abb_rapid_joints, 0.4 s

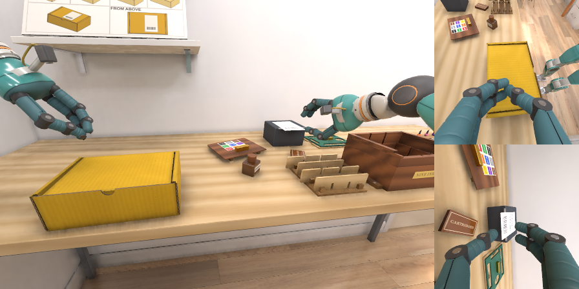R joints 32 38 5 88 44 -45 -2, 669 -379 923, 90 17 -41, 42 -2 91, 28, tips 0 -24 145, 12 22 146, -12 22 146. L joints 66 43 -21 62 91 -99 16, 572 193 954, -8 -63 -77, -99 13 -1, 0, tips 0 4 145, 12 -4 146, -12 -6 146. Torso joints 469. Base. Head -10 22. Camera 199 -16 1057, 92 -16 -37, -17 -99 0
T_ROB_R: MoveAbsJ [32.3,37.9,4.5,88.1,44.4,-44.7,-2.3], vmax, fine, tool0;
T_ROB_R: g_MoveTo 28.2;
T_ROB_R: Set_thumb [0.0,-23.6,145.4];
T_ROB_R: Set_index [11.5,21.8,146.3];
T_ROB_R: Set_middle [-11.5,21.6,146.5];
T_ROB_L: MoveAbsJ [66.4,42.7,-21.4,61.9,91.3,-98.7,15.9], vmax, fine, tool0;
T_ROB_L: g_MoveTo 0.0;
T_ROB_L: Set_thumb [0.0,3.9,144.6];
T_ROB_L: Set_index [11.5,-4.1,146.5];
T_ROB_L: Set_middle [-11.5,-5.8,145.9];
Set_torso [468.8];
Set_base [0.0,0.0,0.0];
Set_head [-9.7,21.7];

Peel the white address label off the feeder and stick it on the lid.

T_ROB_R: MoveAbsJ [33.0,37.0,3.6,84.4,45.2,-41.1,-5.0], vmax, fine, tool0;
T_ROB_R: g_MoveTo 26.3;
T_ROB_R: Set_thumb [0.0,-21.6,145.4];
T_ROB_R: Set_index [11.5,21.7,146.4];
T_ROB_R: Set_middle [-11.5,21.5,146.5];
T_ROB_L: MoveAbsJ [66.5,42.7,-21.5,61.7,91.3,-98.7,15.8], vmax, fine, tool0;
T_ROB_L: Set_thumb [0.0,2.4,143.8];
T_ROB_L: Set_index [11.5,-1.9,145.2];
T_ROB_L: Set_middle [-11.5,-5.3,145.2];
Set_base [-0.2,0.0,0.0];
Set_head [-10.1,21.8];
